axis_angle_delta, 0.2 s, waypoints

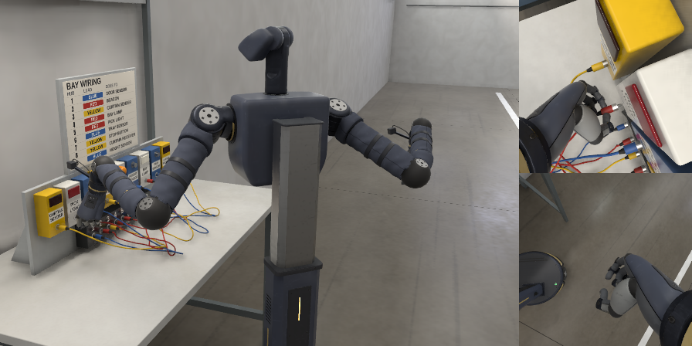R 61 -543 209, -36 41 -84, 70 -47 -53, 11, tips 17 29 106, 18 65 108, 7 43 74, -10 41 66, -22 39 59. L 263 579 139, 65 -7 -75, 60 -55 57, 3, tips 18 -34 106, 19 -58 107, 7 -45 63, -10 -44 55, -23 -42 51. Base. Camera -1438 679 803, 88 -37 -29, -38 -92 2

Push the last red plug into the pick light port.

right position: 0.0 0.0 0.0; rotation: 0.19 0.00 -0.98 0.9; gripper: 1.1; thumb: 0.0 0.0 0.0; index: 0.0 0.1 0.0; middle: 0.0 0.0 -0.1; ring: 0.0 0.0 -0.1; little: 0.0 0.0 0.0
left position: 0.0 0.4 0.0; rotation: -0.64 0.77 0.00 1.8; gripper: 0.0; thumb: 0.1 -0.8 -0.4; index: 0.1 0.8 -0.5; middle: 0.0 0.0 0.0; ring: 0.0 0.0 0.0; little: 0.0 0.0 0.0
